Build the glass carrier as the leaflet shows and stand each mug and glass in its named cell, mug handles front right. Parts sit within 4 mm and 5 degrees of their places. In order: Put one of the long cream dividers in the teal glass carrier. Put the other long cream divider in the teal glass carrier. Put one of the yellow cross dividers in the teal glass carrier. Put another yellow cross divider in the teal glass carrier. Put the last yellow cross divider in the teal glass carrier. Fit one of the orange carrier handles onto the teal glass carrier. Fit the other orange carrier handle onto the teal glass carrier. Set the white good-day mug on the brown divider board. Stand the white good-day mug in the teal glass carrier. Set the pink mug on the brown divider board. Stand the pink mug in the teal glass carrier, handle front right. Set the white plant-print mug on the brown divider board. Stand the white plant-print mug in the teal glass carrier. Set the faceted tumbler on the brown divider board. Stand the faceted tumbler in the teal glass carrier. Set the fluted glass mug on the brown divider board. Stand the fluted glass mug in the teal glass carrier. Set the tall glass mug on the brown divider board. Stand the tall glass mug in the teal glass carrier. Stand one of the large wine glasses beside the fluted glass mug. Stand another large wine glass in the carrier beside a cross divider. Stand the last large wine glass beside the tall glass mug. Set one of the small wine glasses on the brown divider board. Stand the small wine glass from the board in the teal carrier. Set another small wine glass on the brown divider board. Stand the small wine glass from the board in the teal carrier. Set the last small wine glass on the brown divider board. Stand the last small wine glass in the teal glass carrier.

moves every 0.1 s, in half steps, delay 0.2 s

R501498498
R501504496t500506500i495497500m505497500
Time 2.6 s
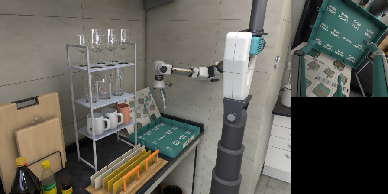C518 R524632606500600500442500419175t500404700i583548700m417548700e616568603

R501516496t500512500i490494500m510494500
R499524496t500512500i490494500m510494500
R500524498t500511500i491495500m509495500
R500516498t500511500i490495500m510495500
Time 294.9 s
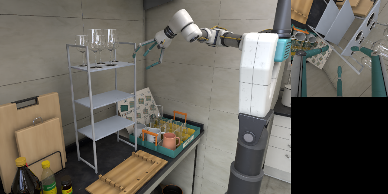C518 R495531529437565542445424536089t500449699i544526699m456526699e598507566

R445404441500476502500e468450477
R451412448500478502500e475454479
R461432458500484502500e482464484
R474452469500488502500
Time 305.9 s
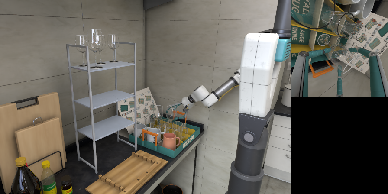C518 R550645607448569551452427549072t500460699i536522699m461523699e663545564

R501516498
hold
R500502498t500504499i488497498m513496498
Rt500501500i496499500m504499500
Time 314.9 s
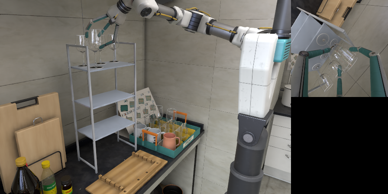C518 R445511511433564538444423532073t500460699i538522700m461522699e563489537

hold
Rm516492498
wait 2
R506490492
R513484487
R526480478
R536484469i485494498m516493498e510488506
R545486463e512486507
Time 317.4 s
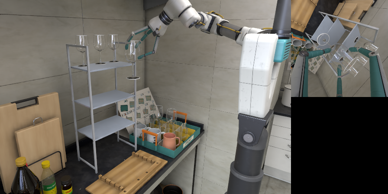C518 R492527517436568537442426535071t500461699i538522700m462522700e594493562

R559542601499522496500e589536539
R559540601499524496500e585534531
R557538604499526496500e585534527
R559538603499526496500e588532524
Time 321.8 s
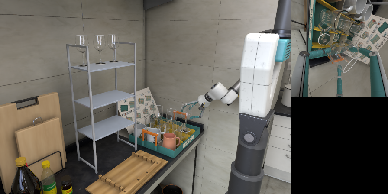C518 R574637590453569555456427553071t500462699i538522699m462522699e678531561

R499548496
R501540496
R501528496
R501520496
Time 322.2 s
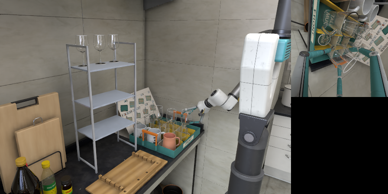C518 R574645590453569555456427553071t500462699i538522699m462522699e674535563

R499516496
hold
R499504496t500503499i487497498m513497498
Rt500501500i496499500m504499500
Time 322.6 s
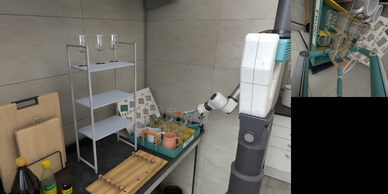C518 R574649590453569555456427553071t500462699i538522699m462522699e673537563

Rt500499500i501500500m499500500
Rt500499500i501501500m499501500
Rt500498500i501501500m499501500
Rt500497500i501502500m498502500
Rt500493500i504503500m496503500
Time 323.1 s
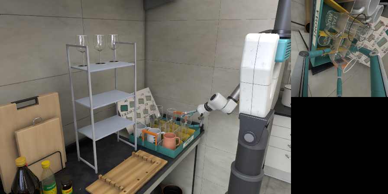C518 R574649589453569555456427553076t500460699i540523699m460523700e672537563

Rt500489500i507505500m494504500
Ri506503500m496502500
Ri502501500m499500500
Ri499499500
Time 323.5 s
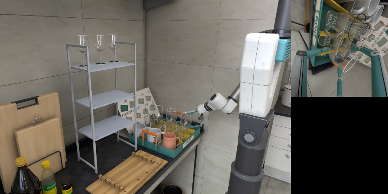C518 R574649589453569555456427553092t500449699i546527700m455526700e673537563

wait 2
Rt500505500i496497500m504498500
hold
Rt500505500i496498500m504498500
Rt500505500i496498500m504498500
Rt500505500i496498500m504497500
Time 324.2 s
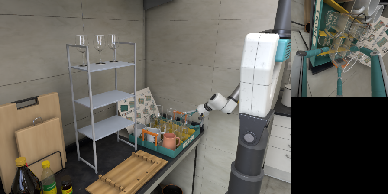C518 R574649589453569555456427553081t500454699i542524700m459524700e673537563

Rt500505500i496498500m504497500
Rt500505500i500501500m504498500
Rt500505500m500501500
R501498498t500505500
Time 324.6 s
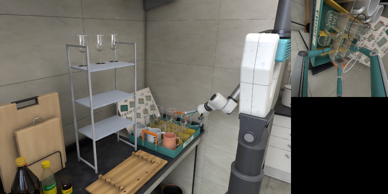C518 R574649589453569555456427553074t500461699i541524700m462522700e673537563

Rt500501500i497498500m503498500
Rt500504499i491494499m509495499
Rt500508499i485491498m514491498
R500496498t500511498i484491497m515492497
R500492500
R499492502t500509498
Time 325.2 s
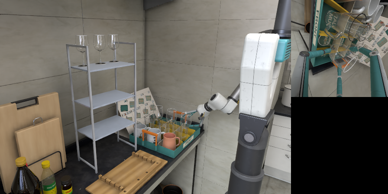C518 R574649589453569555456427553070t500463699i539522699m463521700e673537563

R499496502i485493498m515494498
R498500500
hold
R500498498t500505499i492497499m507497499
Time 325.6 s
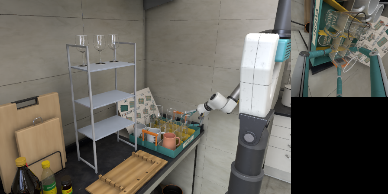C518 R574649590453569555456428553070t500463699i539522699m463521700e673537563

Rt500499500i500499500m500499500
Rt500499500i501500500m499500500
Rt500498500i501501500m499501500
Rt500498500i501501500m498501500
Rt500497500i502501500m498501500
Rt500489501i507504500m493504500
Rt500489501i507505500m495504500
Ri503503500
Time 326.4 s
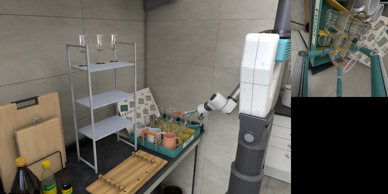C518 R574649590453569555456427553086t500453699i546525699m457524700e673537563

Rt500497500i499500500m499501500
Ri497499500
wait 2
R509484486
R519470475
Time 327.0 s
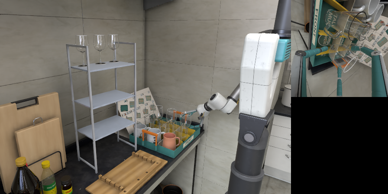C518 R574649590453569555456427553091t500448699i545526699m455526700e673537563

R530454460
R533446455t500503500i497499500m502499500
R522438454502504500500t500505500i496498500m504498500
R501430461502508501500t500505500i496497500m504498500
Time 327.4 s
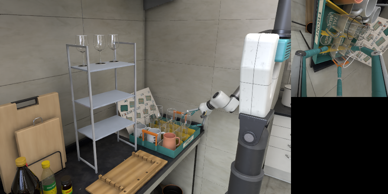C518 R579641584453569555456427553088t500450700i544526699m456525700e678533561

R460424477502516501500t500505500i496497500m504498500
R422418494500524502500t500501500i498499500m502499500e444514523
R396416504500530500500t500506499i493496499m508496499
R388416506502532500500t500502500i498499500m502499500
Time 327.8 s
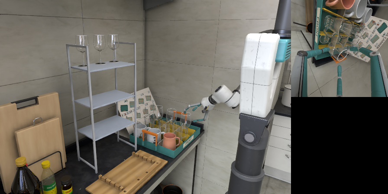C518 R572628581458568560463427557078t500455699i540523699m460523700e677533562

R391414501502530500500t500504500i496498500m504498500
R394410496502528500500t500498501i502501501m498501501
R399404491502522500500e387504525
R403400482502516500500t500498500m498501500e392492521
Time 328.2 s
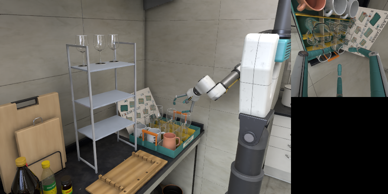C518 R556615583468568566472427562070t500458699i536521699m464521700e657538568

R414396473502510500500e405482516
R421392463e412480510
R430390455502498501500e426474507
R436390447502494501500e436468507
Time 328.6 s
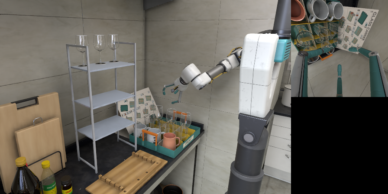C518 R540598579474567569477426563074t500456700i538522700m462522700e638536571

R444390443502488501500e446464505
R449388440500486500500e447460502
R450388438500484500500e451460501
R450388438500484500500e446456498
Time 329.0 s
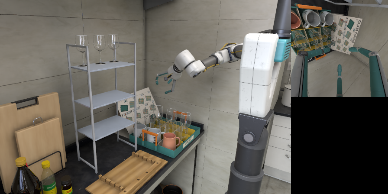C518 R529579570469567568474425561075t500456700i538522700m462522700e626530572

R450388436502484500500e444450497
R450388436502484500500e441446493
R450388436502484500500e447440492
R450388436500484502500e452410487
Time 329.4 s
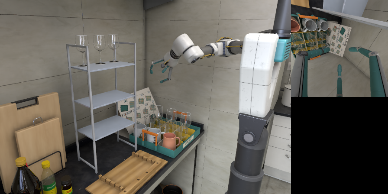C518 R519559559463566565468425558075t500456700i538522700m462522700e614521571

R450388436500484502500e463376484
R452388437502484500500e472360478
R452388437502484500500e476380475
R452388437500482500500e475406471
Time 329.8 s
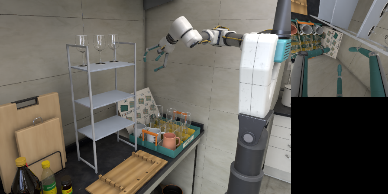C518 R510540549456566561463424554075t500456700i538522700m462522700e605502568

R448388436500482500500e480404466
R446390439500482500500e479412464
R433402442500480502500e473434463
R418418447500476502500e466462469
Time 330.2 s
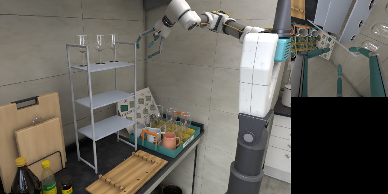C518 R501520538450565557457424549075t500456700i538522700m462522700e599483561

R396450461500470502500
R383480474502466501500
R382504487502468501500e455542494
R391516493502470501500
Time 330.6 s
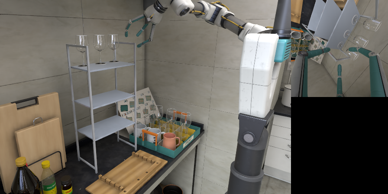C518 R483510530441565548450424541075t500456700i538522700m462522700e591479556

R417516497500478502500
R444510497501484504500
R472504494
hold
